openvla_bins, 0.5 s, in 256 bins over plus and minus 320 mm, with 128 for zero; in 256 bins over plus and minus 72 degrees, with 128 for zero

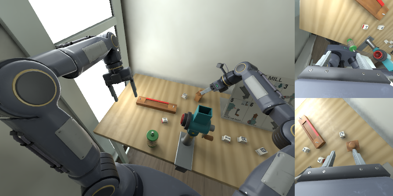R 360 -43 731, -42 37 83, 78 -32 54, 56. L -98 -7 533, 25 88 42, 97 -23 -10, 81. Base. Camera 1520, 0 -67 -74

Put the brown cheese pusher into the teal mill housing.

130 121 137 137 133 115 130 128 128 128 128 128 128 188 128 128 128
